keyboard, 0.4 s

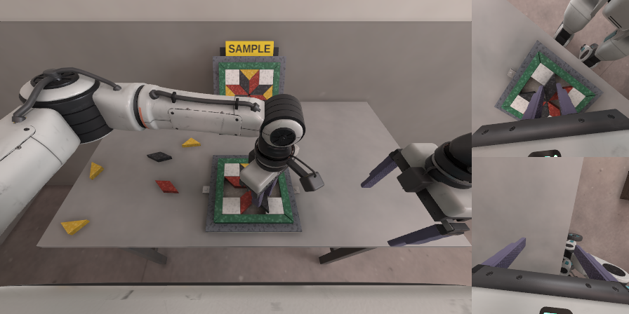R 340 409 156, 0 100 0, 0 0 -100, 128. L 68 438 205, 0 100 0, -71 0 -71, 32. Base. Head 0 53. Camera 495, 0 79 61, 100 0 0

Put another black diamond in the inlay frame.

L> a4 f9 w4 x32
